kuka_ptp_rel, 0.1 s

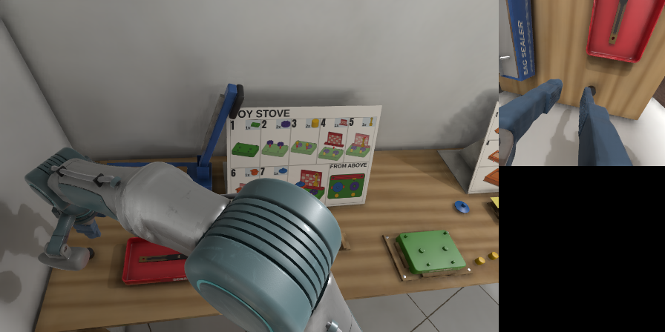R joints -18 32 88 -1 48 -30, 644 197 105, 19 4 -98, -74 66 -11, 34. Torso joints 56. Base. Camera 219 172 752, 43 -46 -78, -65 -76 9

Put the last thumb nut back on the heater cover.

PTP_REL {A1 -0.96, A2 2.38, A3 -3.05, A4 0.20, A5 3.54, A6 -1.62}
